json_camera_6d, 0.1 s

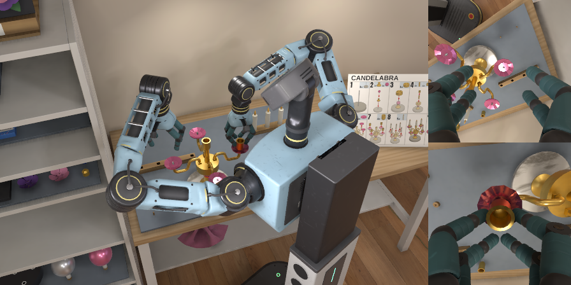R 90 -13 1587, 0 74 67, -97 16 -17, 25, tips 18 -19 130, 19 21 131, -19 9 128, -19 -9 128. L -152 -6 1376, 6 66 75, -97 -14 19, 65, tips 18 40 131, 19 -41 131, -19 -40 131, -19 40 131. Base. Camera 1285, -3 -73 -68
{"right": {"position": [0.090, -0.013, 1.587], "rotation": [0.232, 0.654, -0.720, -0.973, 0.159, -0.170], "gripper": 0.025, "thumb": [0.018, -0.019, 0.130], "index": [0.019, 0.021, 0.131], "middle": [-0.019, 0.009, 0.128], "ring": [-0.019, -0.009, 0.128]}, "left": {"position": [-0.152, -0.006, 1.376], "rotation": [-0.230, 0.739, -0.633, -0.972, -0.138, 0.193], "gripper": 0.065, "thumb": [0.018, 0.040, 0.131], "index": [0.019, -0.041, 0.131], "middle": [-0.019, -0.040, 0.131], "ring": [-0.019, 0.040, 0.131]}, "base": [0.000, 0.000, 0.000]}

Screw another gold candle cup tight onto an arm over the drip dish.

{"right": {"position": [0.097, -0.013, 1.586], "rotation": [-0.132, 0.664, -0.736, -0.991, -0.087, 0.099], "gripper": 0.009, "thumb": [0.018, 0.002, 0.121], "index": [0.019, -0.012, 0.116], "middle": [-0.019, -0.013, 0.115], "ring": [-0.019, 0.013, 0.115]}, "left": {"position": [-0.151, -0.006, 1.376], "rotation": [-0.230, 0.739, -0.633, -0.972, -0.137, 0.193], "gripper": 0.065, "thumb": [0.019, 0.041, 0.131], "index": [0.019, -0.041, 0.131], "middle": [-0.019, -0.040, 0.131], "ring": [-0.019, 0.040, 0.131]}, "base": [0.000, 0.000, 0.000]}
